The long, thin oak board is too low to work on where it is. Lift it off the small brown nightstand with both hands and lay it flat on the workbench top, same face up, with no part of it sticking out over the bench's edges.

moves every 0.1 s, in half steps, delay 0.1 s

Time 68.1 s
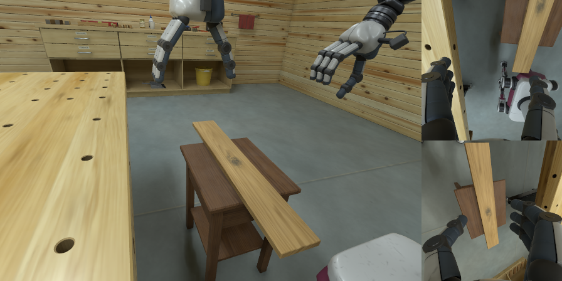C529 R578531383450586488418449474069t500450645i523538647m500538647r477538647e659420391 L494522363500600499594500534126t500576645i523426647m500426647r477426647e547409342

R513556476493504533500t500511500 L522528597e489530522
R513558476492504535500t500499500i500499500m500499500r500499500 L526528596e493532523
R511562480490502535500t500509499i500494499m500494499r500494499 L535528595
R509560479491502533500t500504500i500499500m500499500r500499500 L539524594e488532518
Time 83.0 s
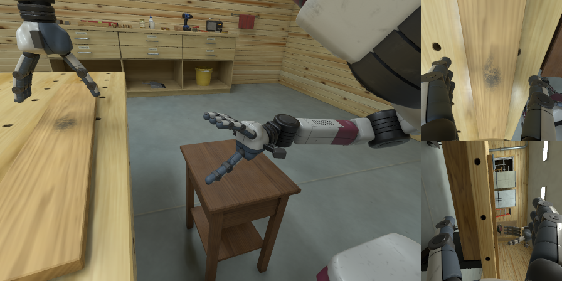C529 R505560349417499444501400500126t500425645i523574647m500574646r477574646e632560392 L412538375500600500595500533126t500575645i523426647m500426647r477426647e482460342

hold
hold
hold
hold
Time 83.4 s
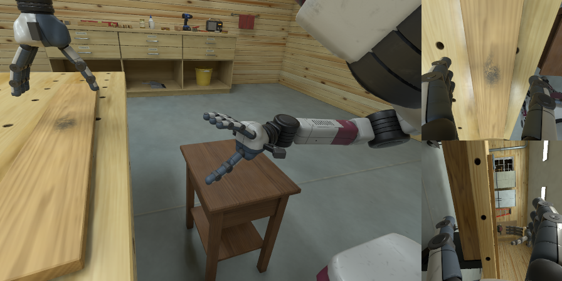C529 R505560349417499444501400500126t500425645i523574647m500574646r477574646e632560392 L412537375500600500595500533126t500575645i523426647m500426647r477426647e482460342

hold
hold
hold
hold
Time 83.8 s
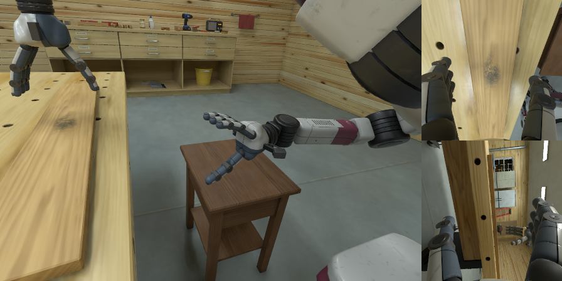C529 R505560349417499444501400500126t500425645i523574647m500574646r477574646e632560392 L412537375500600500595500533126t500575645i523426647m500426647r477426647e482460342

hold
hold
hold
hold
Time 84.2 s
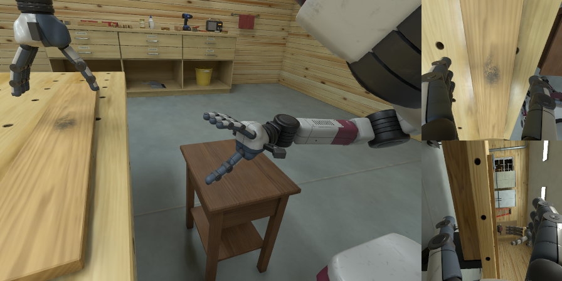C529 R505560349417499444501400500126t500425645i523574647m500574646r477574646e632560392 L412537375500600500595500533126t500575645i523426647m500426647r477426647e482460342

done
